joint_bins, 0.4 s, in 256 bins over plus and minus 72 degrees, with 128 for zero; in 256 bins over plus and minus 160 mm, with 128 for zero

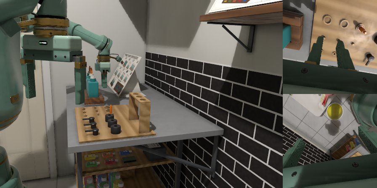R joints 57 61 -39 123 145 -149 43, 385 -314 257, -1 -1 -100, -94 34 0, 110. L joints 98 71 -110 108 109 -86 -102, 418 384 139, 0 0 -100, 26 -97 0, 28. Torso joints 363. Base. Camera 536 -784 375, 6 97 -23, 100 -6 3

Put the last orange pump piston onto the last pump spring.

128 128 128 128 128 128 128 255 117 102 129 117 120 138 141 64 128 128 128 128
